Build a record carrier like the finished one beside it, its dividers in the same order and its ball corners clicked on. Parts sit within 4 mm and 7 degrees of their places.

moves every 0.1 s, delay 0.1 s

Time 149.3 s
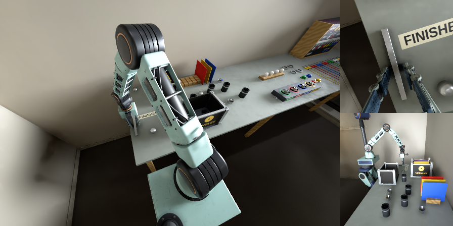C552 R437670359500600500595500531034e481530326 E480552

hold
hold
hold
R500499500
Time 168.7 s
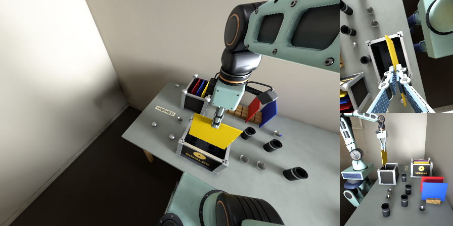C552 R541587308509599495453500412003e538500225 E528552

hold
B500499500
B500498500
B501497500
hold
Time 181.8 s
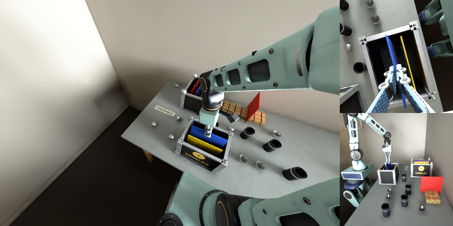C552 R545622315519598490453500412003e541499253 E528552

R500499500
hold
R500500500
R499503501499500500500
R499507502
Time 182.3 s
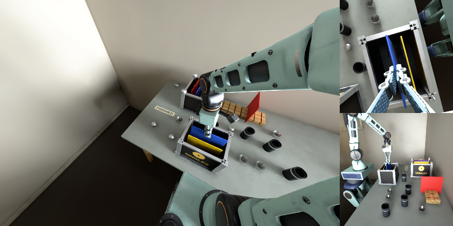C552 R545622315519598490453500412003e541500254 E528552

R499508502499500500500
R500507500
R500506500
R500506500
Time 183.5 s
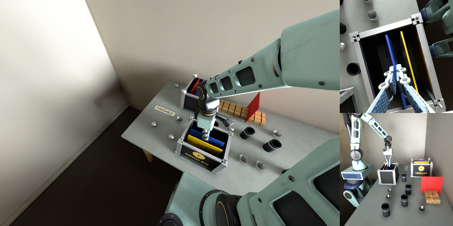C552 R544631316519598489453499412003e542501262 E528552

hold
R500500500
hold
R500500500500500500510
R500500500500500500508
hold
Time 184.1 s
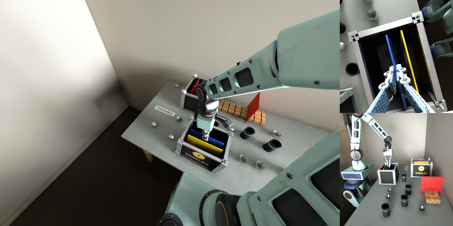C552 R544632316519598489453499412012e542501262 E528552

hold
R500499500
R500492500
R500481500
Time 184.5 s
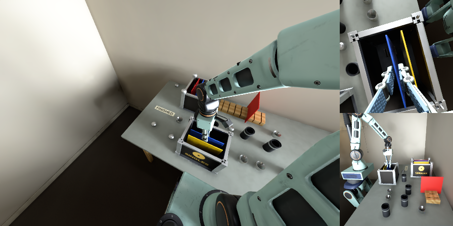C552 R544631316519598489453499412014e542501261 E528552

R502465501500499500500
R506455503500497500510
R517463511500492500500
R530477519500487501500
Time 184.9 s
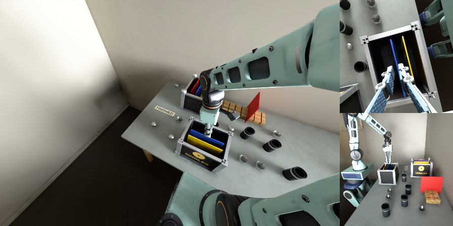C552 R548614318519598491458500409024e541499251 E528552

R542492528500482501500
R548501532500479501500
R551506534500477501500
R552507534501476500500
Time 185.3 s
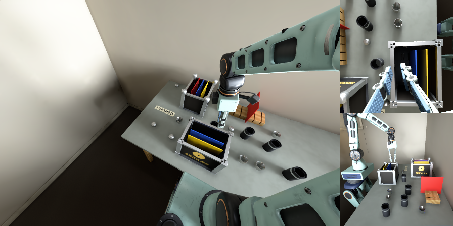C552 R564613329518598495483498402024e545500258 E528552

R553506534501476500500
R552505534501476501500
R552506535500476501500
R552507535500477500500
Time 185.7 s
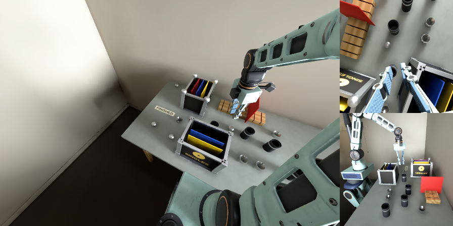C552 R590616346515599502523498403024e554504271 E528552

R551507534501476500500
R551506534501476501500e537520525
R551506534500477501500
R552506535500477501500
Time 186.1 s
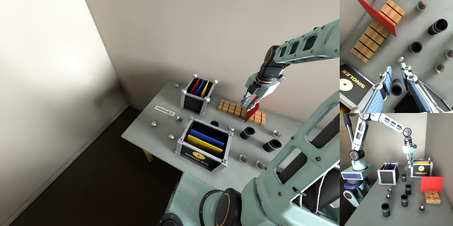C552 R612618361512599506555499416024e569514283 E528552

R551506535500476501500
R551506534500476500500
R548506532500478500500
R542506529500480500500
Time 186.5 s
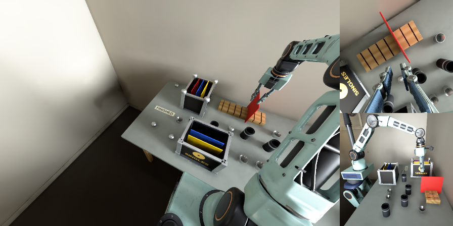C552 R632621373507599508578500437024e586531295 E528552

R530504521500485500500
R519503512500492500500
R508500506501496499500
R502500503
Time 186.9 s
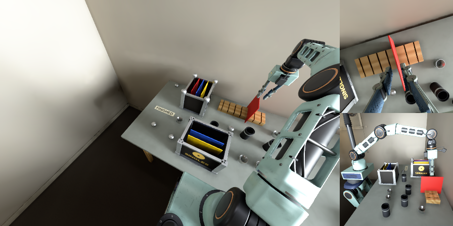C552 R644622381504600509588500453024e593544301 E528552

hold
hold
hold
hold
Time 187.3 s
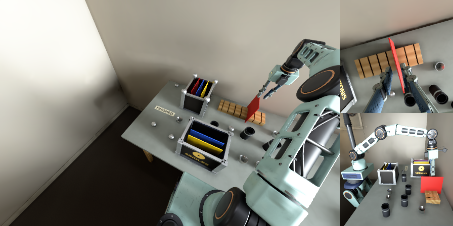C552 R644622381505599509588500453024e593544301 E528552

R500506501
R501513501499500500500
R501522501
R500526501
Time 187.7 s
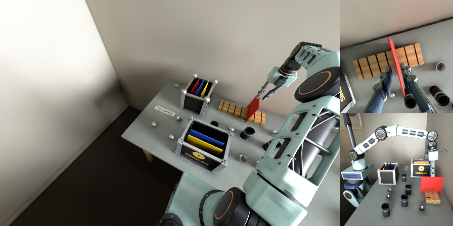C552 R644629381505600508588500453024e593546302 E528552

R500521500
R500513499
R500506499
R500502500
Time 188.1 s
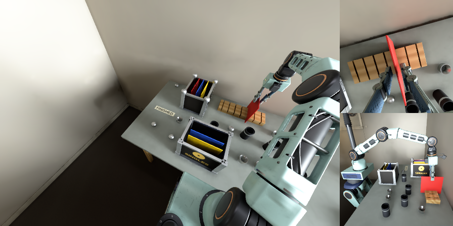C552 R644634381505600509588500453024e594547302 E528552

hold
hold
R500499500500500500476
hold
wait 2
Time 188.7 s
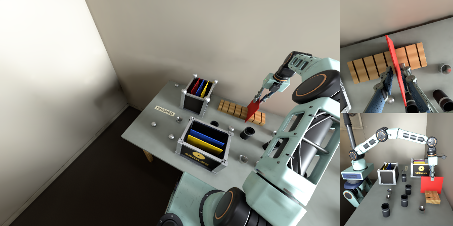C552 R644634381505600509588500453004e594547302 E528552

hold
hold
hold
Re496500503
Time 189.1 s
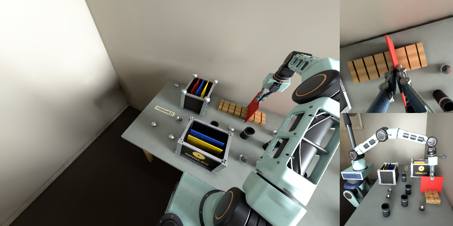C552 R644634381505600509588500453003e594547302 E528552

Re492499506
Re491499507
Re491499507
R500494500
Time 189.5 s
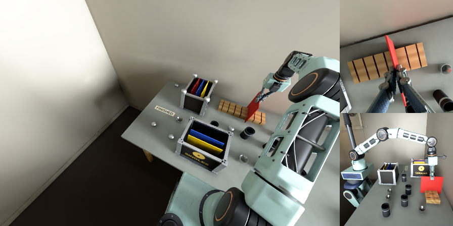C552 R644634381505600509588500453003e590547305 E528552

R500485500
R500470500
R500454500
R499443499
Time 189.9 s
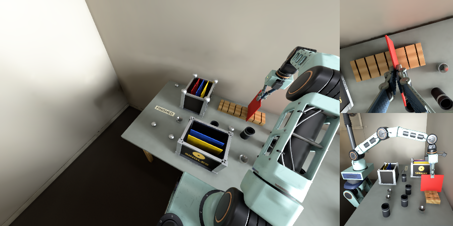C552 R644622382505599509588500453003e589544304 E528552

R497441498500499501500
R485449494500494501500
R471458489500489500500
R457470484500484499500
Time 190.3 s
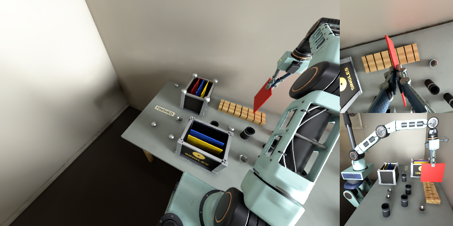C552 R637599379504599509592500461003e585535300 E528552

R449480481500480500500
R446486479499478501500
R445487478499478501500
R445487478499478500500
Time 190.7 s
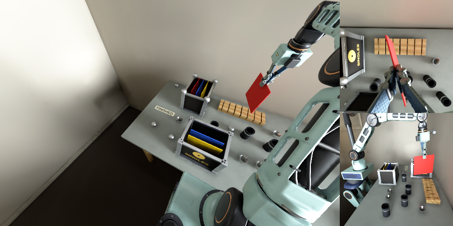C552 R615592371501599511600500492003e572516286 E528552

R445486476499477500500
R447485473499476501500
R449486471499476501500
R450486468499476501500
